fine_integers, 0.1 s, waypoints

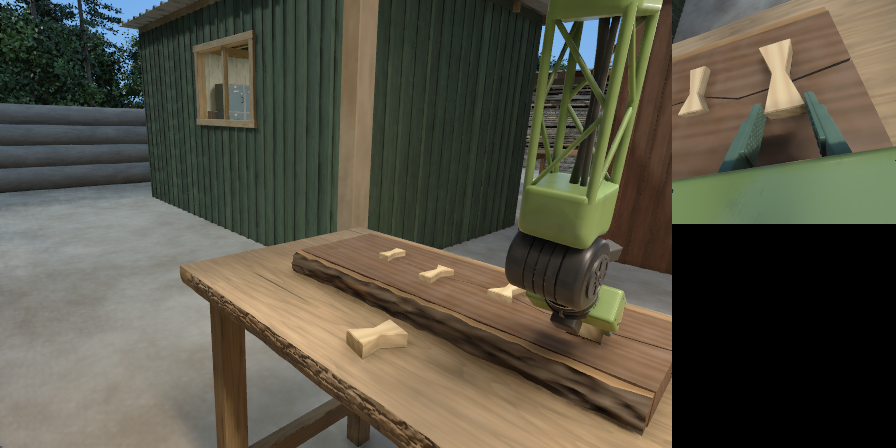R 923 -283 945, 67 -46 -59, -57 -82 -1, 51. Base. Camera 256 -12 1245, 95 21 -25, 22 -97 3
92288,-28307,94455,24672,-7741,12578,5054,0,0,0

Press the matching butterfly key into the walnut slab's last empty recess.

92352,-28299,93774,24665,-7743,12589,4073,9,-2,5
